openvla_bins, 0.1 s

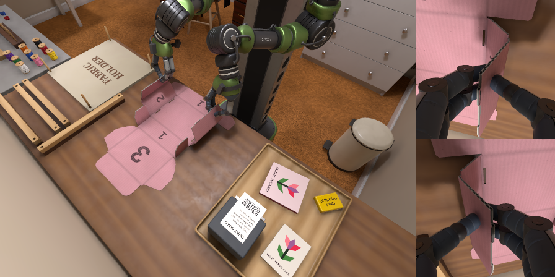R -170 -233 827, -5 78 63, 78 42 -46, 0, tips 0 -14 142, 12 2 144, -12 3 145. L 21 -94 742, -32 58 75, 71 67 -21, 0, tips 0 13 143, 12 -2 144, -12 -3 145. Base. Camera 690, 1 -54 -84

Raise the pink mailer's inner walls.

126 127 128 128 128 128 0 128 126 129 128 129 129 128 129 129 129 130 128 128 128 128 0 128 131 130 128 127 129 128 127 129 128 128 128
